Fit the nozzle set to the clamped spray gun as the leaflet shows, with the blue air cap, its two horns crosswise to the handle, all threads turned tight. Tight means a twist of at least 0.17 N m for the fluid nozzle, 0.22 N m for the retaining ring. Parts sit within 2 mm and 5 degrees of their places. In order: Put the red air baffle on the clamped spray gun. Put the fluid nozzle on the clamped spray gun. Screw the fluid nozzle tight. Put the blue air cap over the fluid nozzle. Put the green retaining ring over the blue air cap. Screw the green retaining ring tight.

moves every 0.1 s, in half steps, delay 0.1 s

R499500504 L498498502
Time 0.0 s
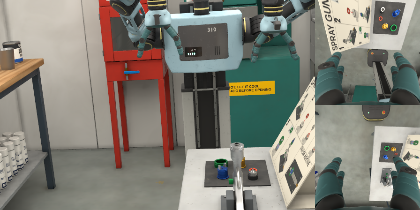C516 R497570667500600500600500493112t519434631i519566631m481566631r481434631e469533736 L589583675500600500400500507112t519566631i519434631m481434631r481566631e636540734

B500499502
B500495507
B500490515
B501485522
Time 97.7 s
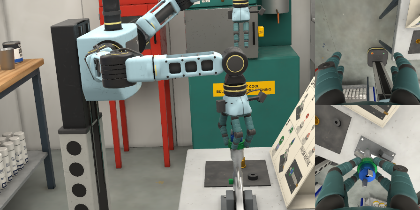C516 R545620583500600500530500404024t519480630i519520630m481520630r481479630e469567594 L575583754500600500483500402112t519566631i519434631m481434631r481566631e521540807

R498498502500646500500t499513496i500481493m500481493r500520493
R498498502500656500500t499514495i500479491m500479491r500522491
R498498502500658500500t499516494i500476490m500476490r500525490
R498498502498660500500i500475489m500475489r500525489
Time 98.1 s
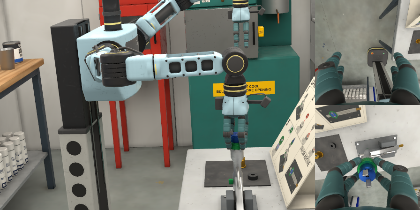C516 R545620583500600500453500412024t519480630i519520630m481520630r481479630e469567594 L576583754500600500483500402112t519566631i519434631m481434631r481566631e521540807

R500498502498660500500i500476489
R500498500498660500500m500476490e507494503
R500498500500660500500
R500496500500660498500
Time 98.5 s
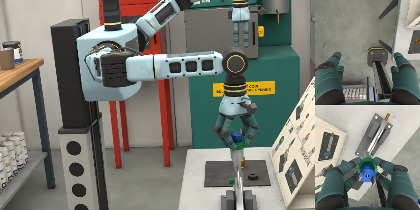C516 R545620583499600500402499481024t519480630i519520630m481520630r481479630e469566594 L575583754500600500483500402112t519566631i519434631m481434631r481566631e521540807

R500498500500660498500
R498498500500660500500
R498498500500660500500t500515495r500523490e504494501
R498498500500660500500
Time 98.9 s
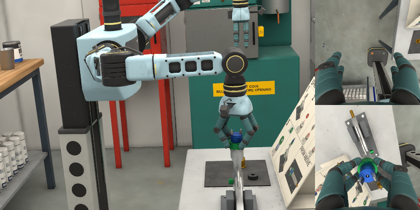C516 R545620583500600500424500565024t519480630i519520630m481520630r481480630e469567594 L575583754500600500483500402112t519566631i519434631m481434631r481566631e522540807

R500498500498660500500
R498498500500660500500
R498498500500660500500i500477490m500477490r500523491
R498498500500660500500e502496502
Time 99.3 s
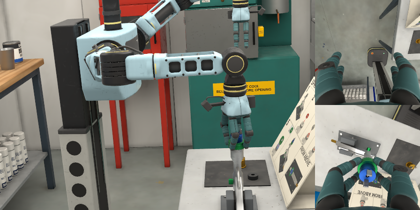C516 R545620583500600500503500600024t519480630i519520630m481520630r481480630e468566594 L575583754500600500483500402112t519566631i519434631m481434631r481566631e522540807

R498498500500660500500
R498498500500660500500t499514495r501522491
R498498500500660500500
R498498500500634500500i501478491m501478491r501522491
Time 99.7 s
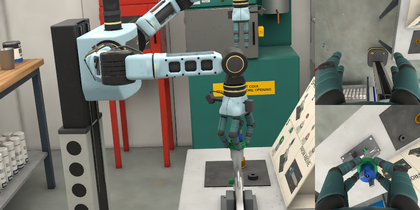C516 R545621583500600500580500560024t519480630i519520630m481520630r481479630e468566594 L576583754500600500483500402112t519566631i519434631m481434631r481566631e522540807

R498498500500586500500
R498498500500542500500
hold
hold
